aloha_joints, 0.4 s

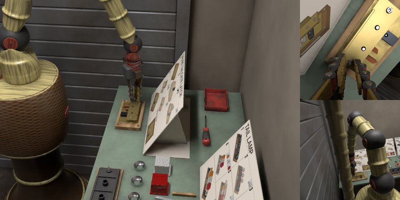R joints -10 20 35 102 0 22 66, 509 85 69, 1 0 -100, -83 -56 0, 16. Torso joints 260. Base. Camera 646 -1299 1078, -4 80 -59, 100 5 0
[-0.175, 0.346, 0.617, 1.784, -0.007, 0.385, 1.154, 0.12, 0.260, 0.000, 0.000, 0.000]

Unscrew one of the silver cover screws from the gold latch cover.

[-0.174, 0.352, 0.621, 1.782, -0.008, 0.375, 1.154, 0.12, 0.260, 0.000, 0.000, 0.000]
